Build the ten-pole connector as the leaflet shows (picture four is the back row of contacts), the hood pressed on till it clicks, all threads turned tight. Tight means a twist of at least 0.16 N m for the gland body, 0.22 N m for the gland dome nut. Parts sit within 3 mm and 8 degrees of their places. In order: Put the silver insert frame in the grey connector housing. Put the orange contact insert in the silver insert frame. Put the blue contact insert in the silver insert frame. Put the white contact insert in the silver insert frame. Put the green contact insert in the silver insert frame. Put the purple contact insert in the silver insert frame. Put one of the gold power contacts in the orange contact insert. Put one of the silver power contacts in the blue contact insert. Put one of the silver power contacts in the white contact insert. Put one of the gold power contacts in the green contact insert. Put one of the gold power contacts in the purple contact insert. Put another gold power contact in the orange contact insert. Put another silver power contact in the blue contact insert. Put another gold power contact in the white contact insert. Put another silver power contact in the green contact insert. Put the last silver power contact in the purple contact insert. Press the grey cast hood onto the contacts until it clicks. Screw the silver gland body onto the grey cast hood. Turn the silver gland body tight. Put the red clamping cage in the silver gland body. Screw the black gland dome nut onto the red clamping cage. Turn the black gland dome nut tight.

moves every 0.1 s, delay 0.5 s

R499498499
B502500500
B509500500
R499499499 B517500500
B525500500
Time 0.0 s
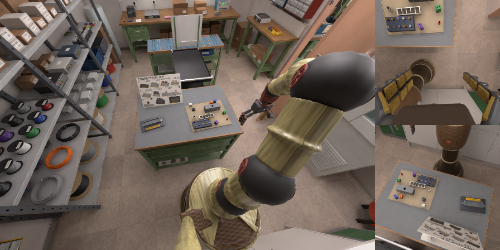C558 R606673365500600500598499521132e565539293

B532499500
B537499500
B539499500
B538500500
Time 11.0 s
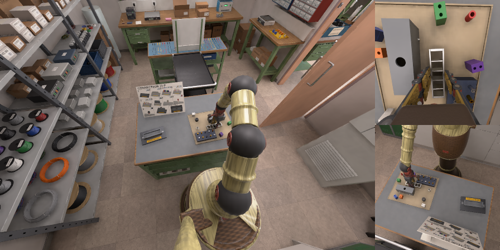C558 R565745403500600500527500404038e556587345

R432494489500499500500
R432495488
R431495487500499501500
R431495487500499501500
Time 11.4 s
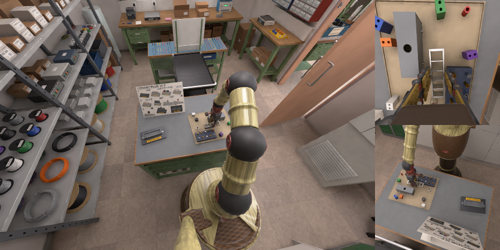C558 R555737402500600501527500404038e550581342

R432494488500498501500
R432495489
R432495489
R432495489500499501500
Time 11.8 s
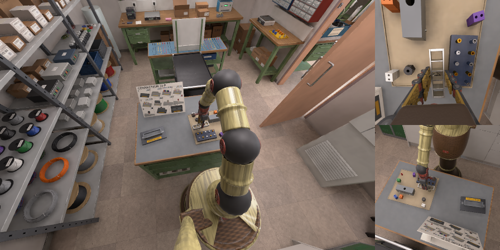C558 R525735398501600500529500404038e530578339

R432495489
R432494489500499501500
R433495488
R432495489500499501500
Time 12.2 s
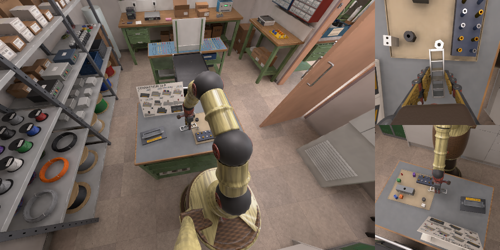C558 R501734394501600501530500405038e518578337

R433495489
R435494489500499501500
R440495490
R450497491500499502500
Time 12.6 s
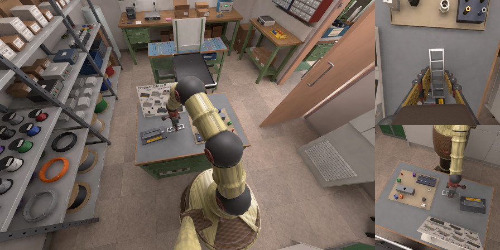C558 R473733390501600500531500405038e502580332

R460500493
R472503495500499501500
R482505497
R492505498
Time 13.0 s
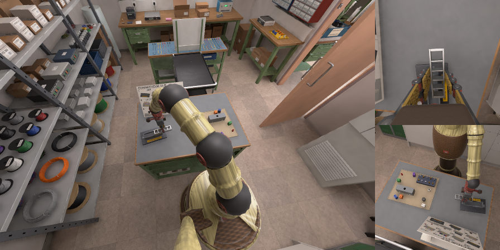C558 R445731386502600500532500405038e488585328

R498503499
hold
hold
hold
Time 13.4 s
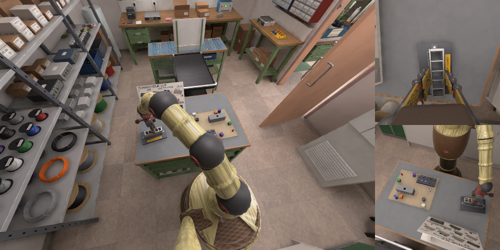C558 R427732383501600500534500406038e479592326

hold
hold
hold
hold
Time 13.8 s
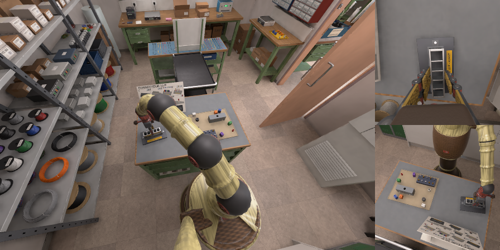C558 R425734383500600500534500406038e478593326

hold
hold
R503497499
hold
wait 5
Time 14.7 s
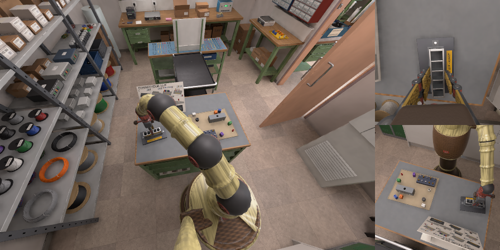C558 R425734383500600500534500406038e478593326

R501500501
R500503502500499500500
R500504501
R501502500
R502501499
R502501499
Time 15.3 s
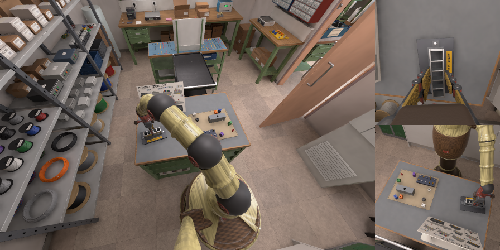C558 R425734383500600500534500406038e478593326

R501501499
R501502499
R501503499500500501500
R501502499
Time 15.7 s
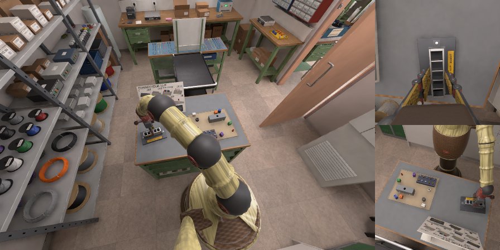C558 R425737384501600500535500406038e478595327

R502503499
R502502499
R501501499
hold
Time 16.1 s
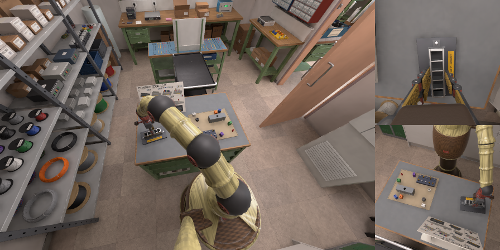C558 R425738384501600500535500406038e477596327

hold
R501500499500500500510
R502500499500500500509
hold
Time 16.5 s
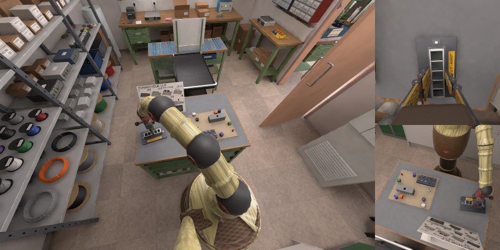C558 R425740384500600500534500406038e477597328

hold
hold
hold
R502495499
R503490500
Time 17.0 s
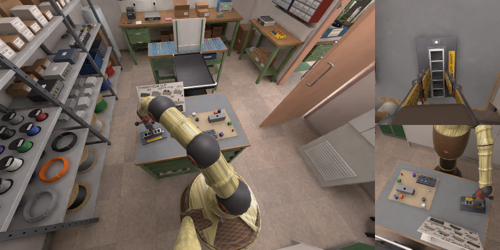C558 R425740384500600500534500406038e477598328

R509484503
R521481507
R536483513500501500491
R551489520
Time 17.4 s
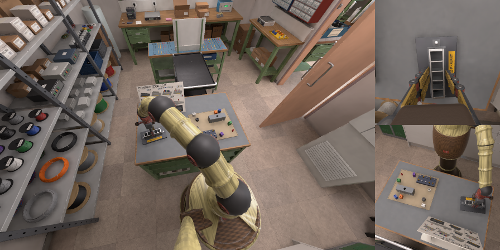C558 R425740384500600500535500406047e477597328

R561495524500502500500
R565497525
R565497526
R564496526500501499500
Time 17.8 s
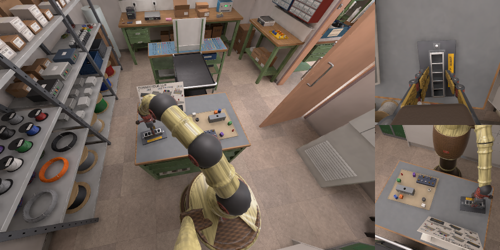C558 R429736385500600500535500406047e480593328

R565497525
R565497525501501499500
R566497526501501499500
R565496526
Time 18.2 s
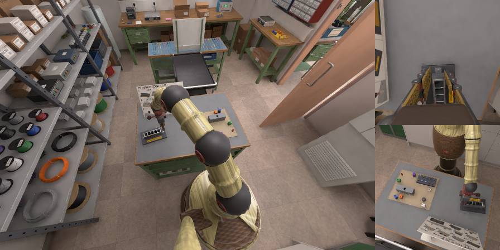C558 R451733394499600500532500405038e492588333

R565496526500502499500
R565497526
R565497526
R565497525500501500500
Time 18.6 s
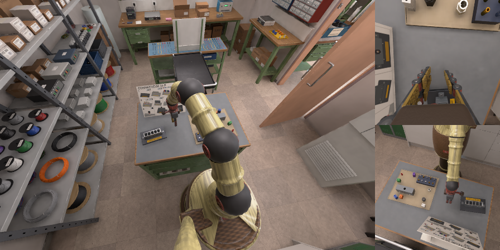C558 R477733405499600500531500405038e507586339

R565497526
R565497526501501499500
R565497526501501499500
R564497525501502499500
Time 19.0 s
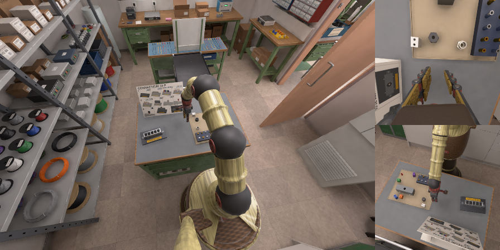C558 R507732417500600500529500404038e525587346

R562497524
R559497523
R551499521500501500500
R541504516
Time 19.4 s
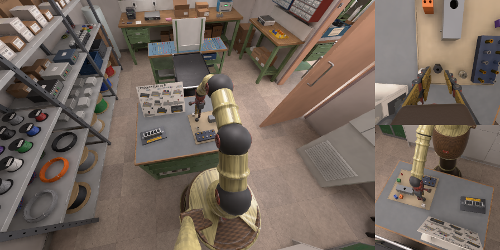C558 R529732426500600500528500404038e536590349

R530509511501501499500
R520512507
R511510504
R503507501
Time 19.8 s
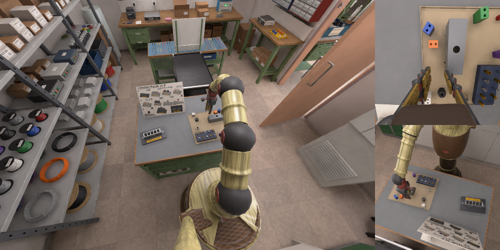C558 R555731436500600500526500404038e550596353

R500502499
hold
R499498498
hold
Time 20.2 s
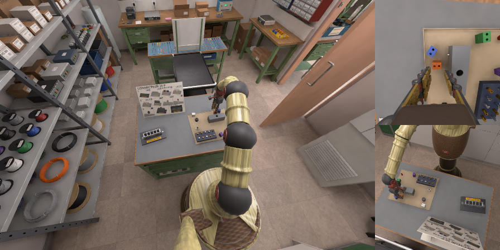C558 R569736441500600500525500403038e557605356

hold
hold
hold
hold
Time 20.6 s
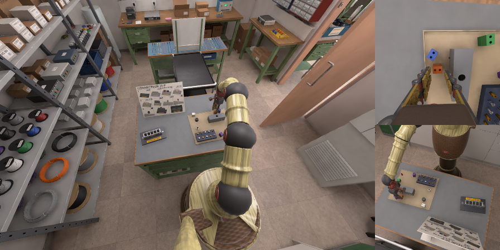C558 R570737442500600500525500403038e558606356

hold
R497498498
hold
hold
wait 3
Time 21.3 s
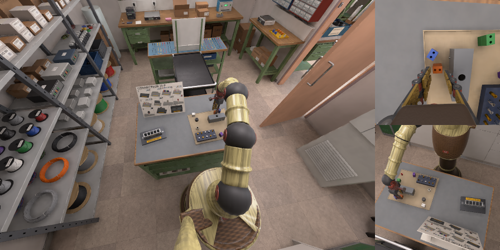C558 R570737442500600500525500403038e558606356

hold
R500501499500501500500
R501505499
R501507499
R500506499500500500484
R500506499
R499506498
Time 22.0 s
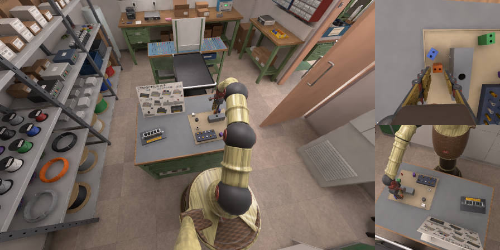C558 R569737442500600500525500403038e557606356

R499504498
hold
hold
R500498498500500500490
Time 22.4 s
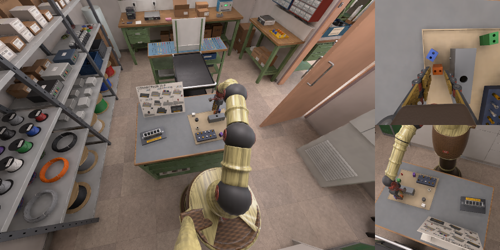C558 R570741442500600500524500403038e558609357

R500498498500500500490
R499498499501500500490
hold
hold
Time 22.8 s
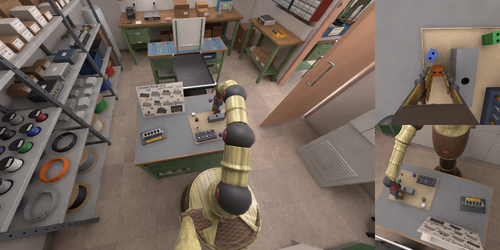C558 R570743442500600500524500403030e558611358

hold
R499491498
R497484497500498500500
R488475494500490500500
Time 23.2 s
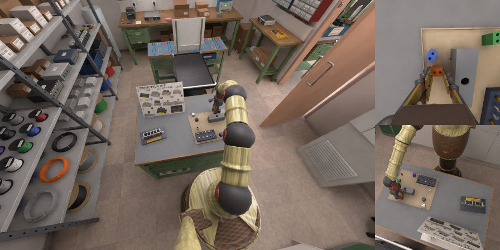C558 R570743442500600500524500403029e558610357

R477474489499481500500
R461478483500473500500
R449487478499469500500
R441493475499467500500
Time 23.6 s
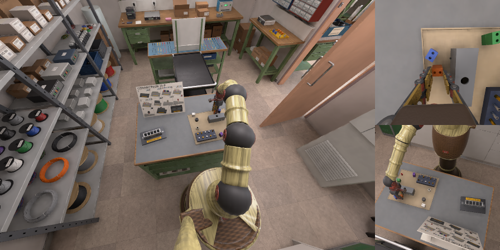C558 R570740441500600501525501403029e558608356

R440494474499466500500
R439495474500466501500
R439495473500467501500
R439495473499467501500
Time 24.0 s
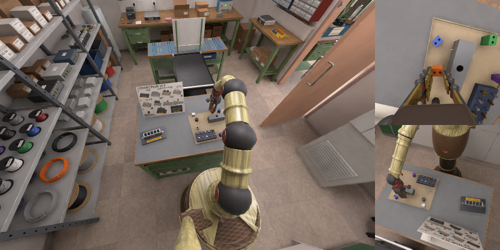C558 R555733436500600501556500417029e549597353

R440495473499467500500
R440495475500466501500
R439495474500466501500
R440495474499466501500
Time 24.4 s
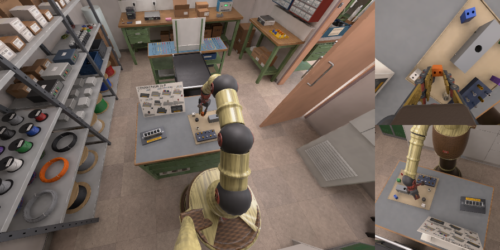C558 R531731426500600501588500453029e536589349

R440495474499467501500
R440495475499467501500
R440495475500467501500
R441495475500466501500
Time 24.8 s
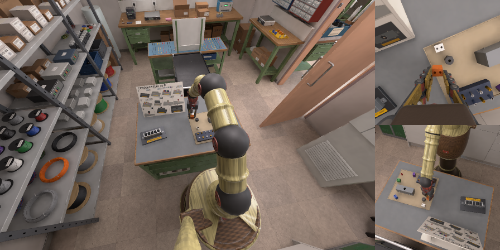C558 R509730418501600501600499493029e526586345

R441495474500466501500
R441495474499466501500
R440494475499467501500
R441495475500467501500
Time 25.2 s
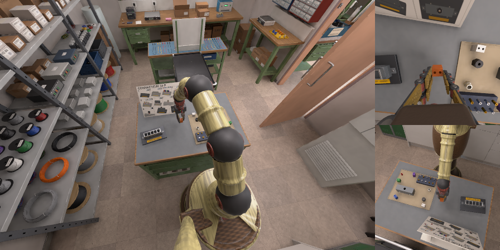C558 R481728407501600500589499545029e509583338

R441495474500467501500
R441495474500466501500
R442495475499466501500
R447495478499467501500
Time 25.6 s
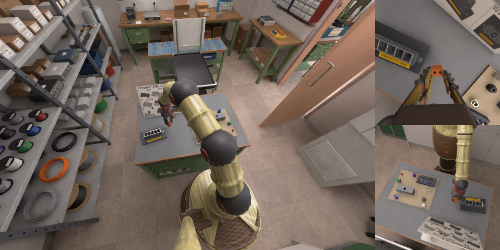C558 R459727398501600500563499578029e499583334

R454496480500468501500
R463497484500472502500
R473500487500477501500
R483504492500485501500
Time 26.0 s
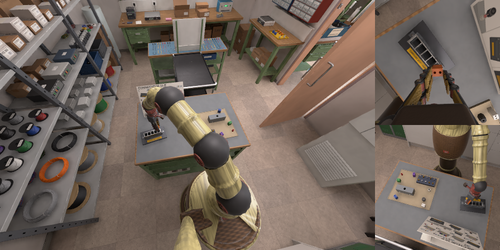C558 R432726387501600500514500599029e483587326

R491508495500491501500
R497506498
R501502499
hold
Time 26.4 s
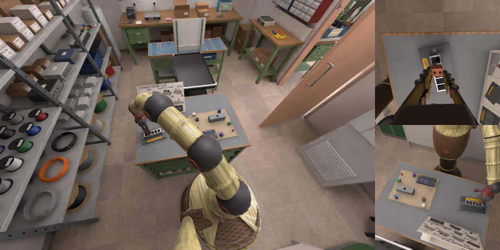C558 R417725381501600500477500597029e477590323

R502498499
hold
hold
hold
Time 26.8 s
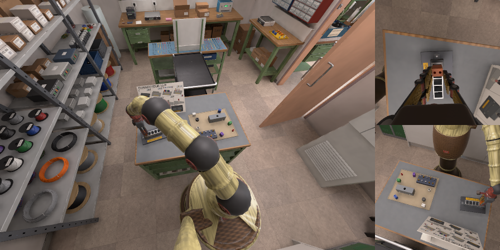C558 R413728380500600500466500594029e473594322

hold
R503498499
hold
R503498500
hold
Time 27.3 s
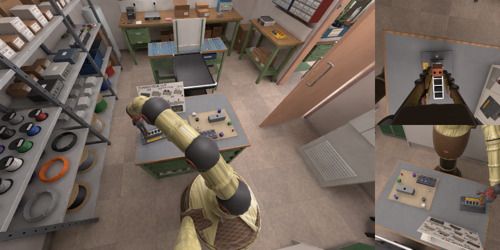C558 R413729380500600500466500594029e473594322

hold
hold
hold
hold
R501499498
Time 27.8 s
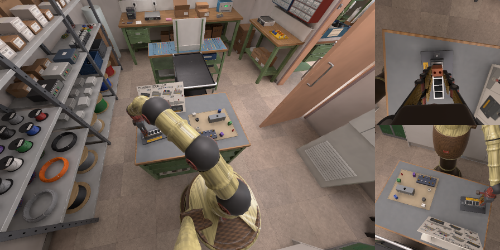C558 R413729380500600500466500594029e474594322

R500500498
R500501499
R500501499
R501502499
R502501499
R502501499
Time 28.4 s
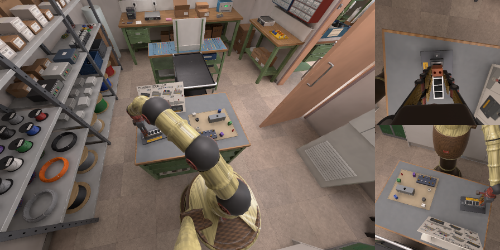C558 R413729380500600500466500594029e473594322

R502501499
hold
hold
hold
